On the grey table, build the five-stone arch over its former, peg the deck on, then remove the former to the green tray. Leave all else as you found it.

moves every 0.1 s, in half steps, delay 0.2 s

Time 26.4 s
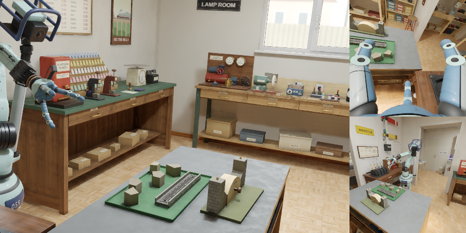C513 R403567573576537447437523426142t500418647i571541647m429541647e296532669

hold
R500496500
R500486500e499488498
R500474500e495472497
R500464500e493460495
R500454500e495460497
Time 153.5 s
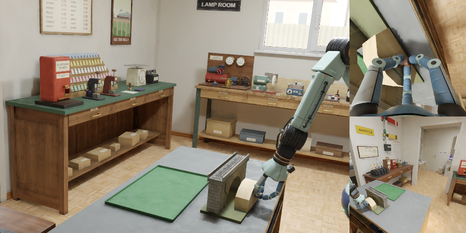C513 R586638570470594516503518402016t500483646i511506645m483508646e647505577

hold
hold
R506488498
R513470494
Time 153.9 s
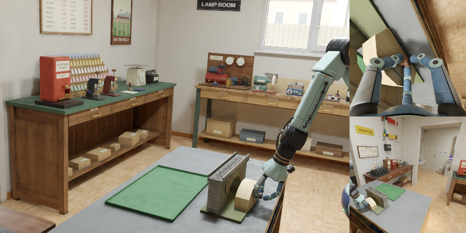C513 R587638570470594516503518402021t500481646i513507645m482510646e647505577

R518456490t500499500i503502501m501500500
R522450489t500498500i504502501m500501500
R518458490497510500500t500486500i514509501m490507500
R508472494493524498500t500475500i524514501m479512500
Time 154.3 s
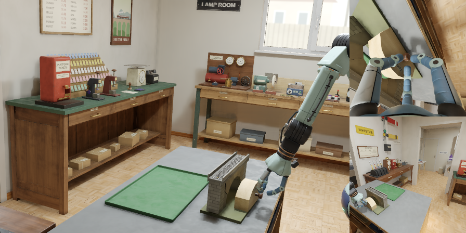C513 R590631568470594516503518402022t500480646i515508645m482510646e652501578

R499480498489538496500t500466500i531518501m470517501
R493484501485550497500t500466500i532518500m469518500
R491486505485554497500
R489488506485556497500m488507499
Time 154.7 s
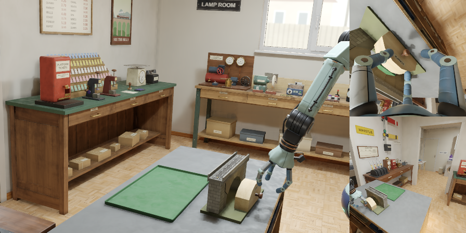C513 R591625567474595516483511402078t500451647i540523647m460523647e657497579

R487492506483556498500
R484496508483556498500
R482500510485554497500
R484502508485552497500
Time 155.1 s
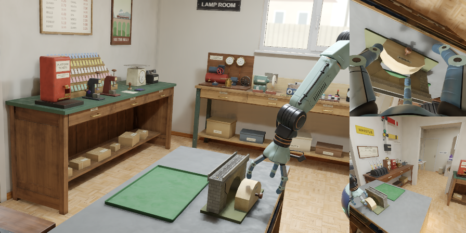C513 R589622568482598513443500418114t500434647i556532646m444533647e656498581

R486502509487542497500
R485502510492530499500
R485504510494518499500
R488502505
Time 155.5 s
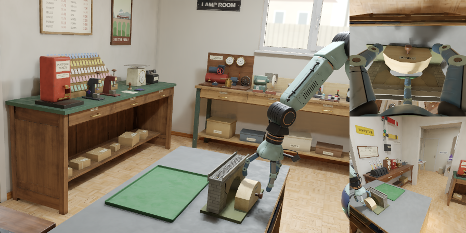C513 R586623570488599508418494443115t500434647i557532646m443533647e653500583

R493500504500502500500
hold
R500500500
hold
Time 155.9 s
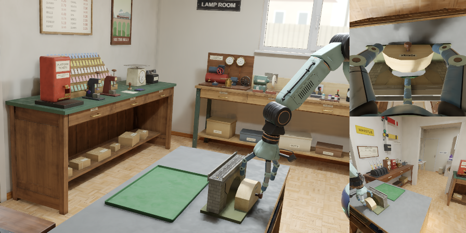C513 R583623571488599507415494448115t500434647i557532646m443533647e651501583

hold
R497510503
R489524506
R487534506
R491540505
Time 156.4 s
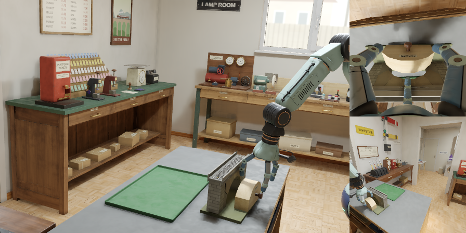C513 R583625571488599507415494448115t500434647i557532646m443533647e651501583

R495540504500498503500
R497538503
R498534501
R498526501
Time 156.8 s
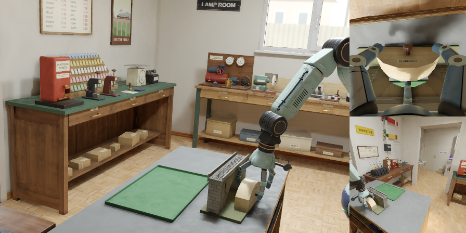C513 R581633572487599507415493447115t500434647i557532646m443533646e645506583

R500518500
R500508500
hold
Rt500502500i498499500m501499500
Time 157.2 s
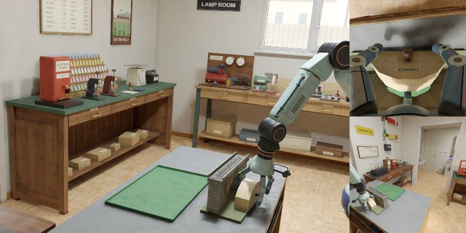C513 R581638572487599507415493447115t500434647i557532646m443533647e642509582

Rt500513500i489494500m511494500
hold
Ri489494500m511494500
Rt500504500i489494500m510494500
Rt500503500i489494500m500499500
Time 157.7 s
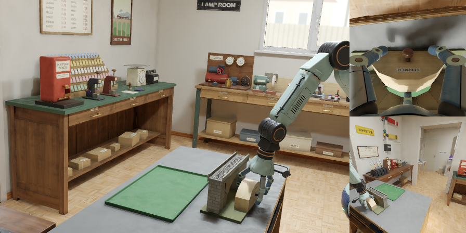C513 R581638572487599507415493447097t500444647i549528646m451529647e641509582

Rt500504500i489494500m498501500
Rt500507500i490494500m497502500
Rt500511500i490494500
Rt500512500i490494500
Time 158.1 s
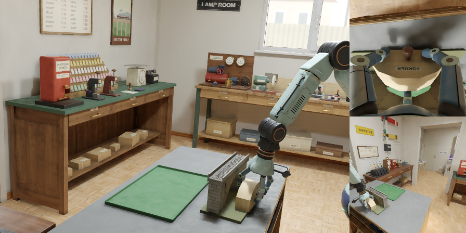C513 R581638572487599507415493447080t500450647i536521646m454526647e641509582

Rt500512500i490494500
Rt500512500i496498500
Rt500513500i495498500
Rt500501499i497499499m503498500
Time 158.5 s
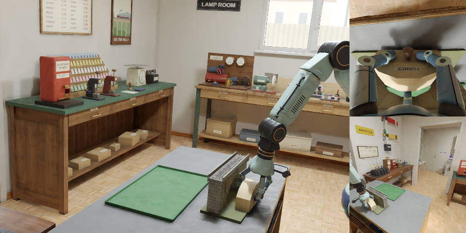C513 R581638572487599507415493447063t500464647i525514647m453527647e641509582

Rt500503498i491495497m510494500
Rt500507496i484491493m519489498
Rt500513495i481490491m523487496
hold
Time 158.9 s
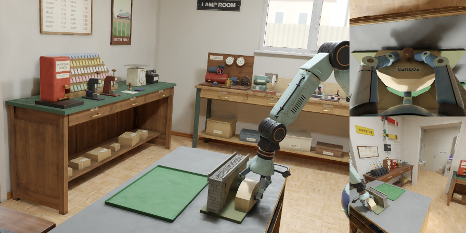C513 R581638572487599507415493447054t500471646i521511646m455526647e642509582

Rt500507497i487498494
Rm522487495
Ri488502495
hold
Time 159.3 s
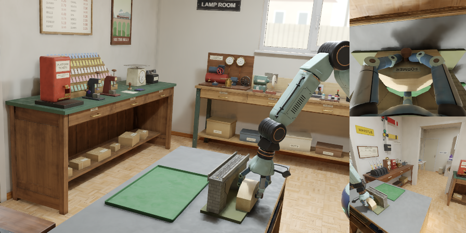C513 R581638572487599507415493447044t500477643i516502642m456525647e641509582

hold
R507486496i488503496
R518470490
R528464484
R536468481
R527480486i488504496
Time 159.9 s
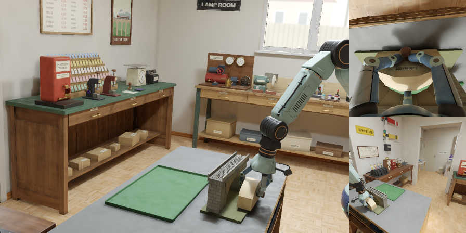C513 R582635572487599507415493447043t500478643i516502642m456525647e644507582

R515490493
hold
Ri488505496
hold
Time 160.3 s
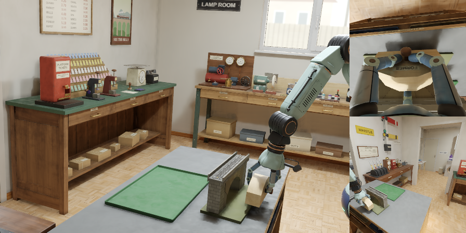C513 R588631569487599507415493447043t500478643i516502642m456525647e649502581

Rm522486495
hold
hold
Ri488506496m522487495
hold
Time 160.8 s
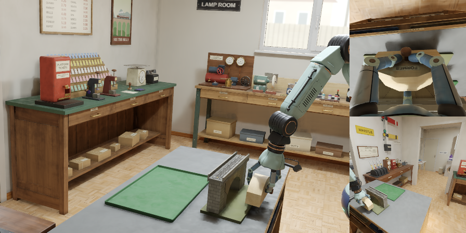C513 R588631569487599507415493447043t500478643i515502642m456525647e649502582

hold
R502474499499500506500t500503499
R502446499498500510500i487506496
R503422500496500514500
R501410502496500517500i487507496
R500410500497500518500
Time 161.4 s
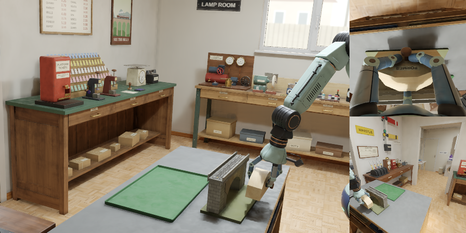C513 R588623568482598506416488447043t500478643i515502642m456525647e654499583

R493414501497500518500
R468426508499498514500
R442438517502498509500
R424454524504498505500
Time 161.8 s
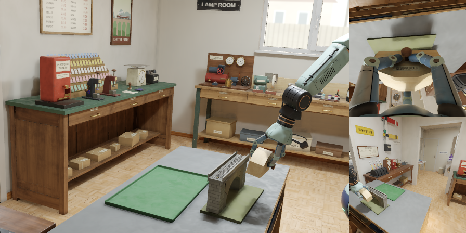C513 R587604569469595503418475448043t500478643i515502642m455525647e669491587

R416462528505496503500
R413470533506494501500m523488495
R416478536506494501500
R414484540506494498500
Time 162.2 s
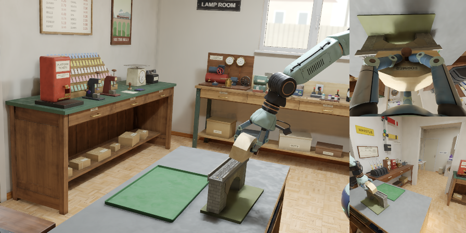C513 R570594574467594504421474445043t500478643i515503642m455525647e666492588

R416490543507494496500
R417498550505492496500i487507496
R421506555505490496500
R426512558506490495500t500502499
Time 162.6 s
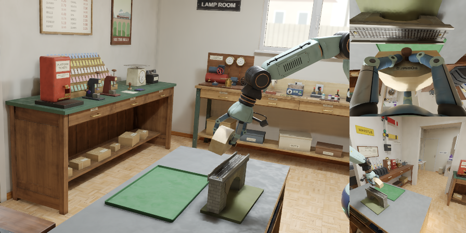C513 R552591583469595507423479440043t500478643i515503642m455525647e653499589

R430518560505490493500
R436528561502490493500i487507496
R443538566501488492500
R453550565501488492500
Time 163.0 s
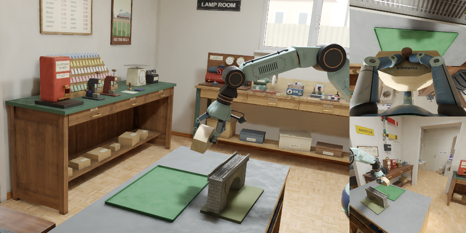C513 R537594594474596507426485434043t500478643i515503642m455525647e638512593

R460560562498488491500
R471570553498488491500
R480578542498490491500
R488588526499494493500
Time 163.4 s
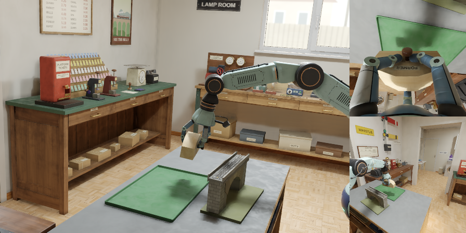C513 R526607610482598504432490427044t500478643i515504642m455525647e624530599

R495590509499498493500
R498580501501500494500m523488495
R500564500499500496500t499501500
R500536500
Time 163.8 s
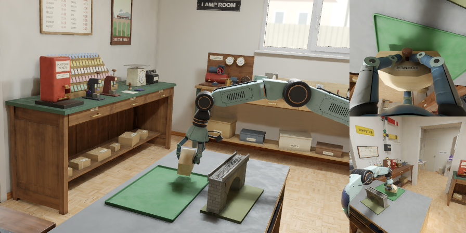C513 R524626614489599502435494424044t500478643i515504643m455525647e617547603

R500516500
R500504500m524487495
hold
R500498500
